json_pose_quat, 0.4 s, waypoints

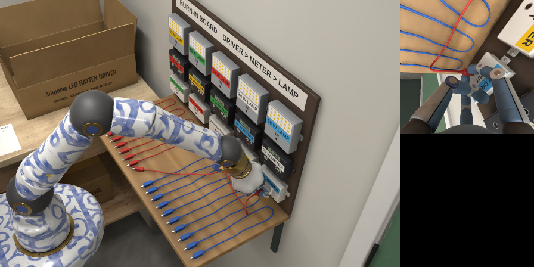R 610 -235 69, 48 -2 -88, 88 -2 48, 18, tips 0 27 100, 12 2 143, -11 2 143. Base. Camera 25 -831 1053, 40 61 -68, 85 -53 2
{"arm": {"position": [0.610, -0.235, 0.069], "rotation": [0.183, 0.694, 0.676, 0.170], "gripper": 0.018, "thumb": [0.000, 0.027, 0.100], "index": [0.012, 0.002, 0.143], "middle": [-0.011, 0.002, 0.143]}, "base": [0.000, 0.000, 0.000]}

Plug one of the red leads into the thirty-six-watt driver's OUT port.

{"arm": {"position": [0.620, -0.234, 0.068], "rotation": [0.185, 0.696, 0.673, 0.170], "gripper": 0.002, "index": [-0.002, 0.000, 0.136], "middle": [0.005, 0.002, 0.136]}}
